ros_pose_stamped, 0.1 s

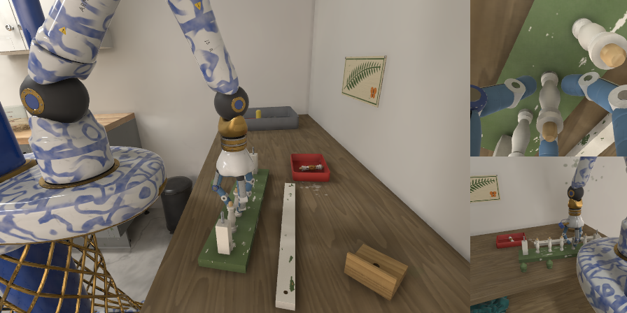R 413 33 58, 0 0 -100, 98 -20 0, 27, tips 0 -21 146, 19 11 146, -18 11 146. Base. Camera 448 -472 391, -6 92 -38, 100 4 -6
pose: {position: {x: 0.4128, y: 0.0328, z: 0.0578}, orientation: {x: -0.774, y: -0.634, z: 0.001, w: 0.000}}
gripper: {position: 0.0268}
thumb: {thumb_x: 0.0000, thumb_y: -0.0211, thumb_z: 0.1458}
index: {index_x: 0.0194, index_y: 0.0109, index_z: 0.1458}
middle: {middle_x: -0.0179, middle_y: 0.0106, middle_z: 0.1461}
base: {forward: 0.0000, left: 0.0000, turn_left: 0.000}

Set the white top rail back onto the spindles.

pose: {position: {x: 0.4129, y: 0.0329, z: 0.0576}, orientation: {x: -0.774, y: -0.634, z: 0.001, w: 0.000}}
gripper: {position: 0.0302}
thumb: {thumb_x: 0.0000, thumb_y: -0.0232, thumb_z: 0.1463}
index: {index_x: 0.0197, index_y: 0.0115, index_z: 0.1467}
middle: {middle_x: -0.0202, middle_y: 0.0110, middle_z: 0.1461}
base: {forward: -0.0001, left: 0.0000, turn_left: 0.000}
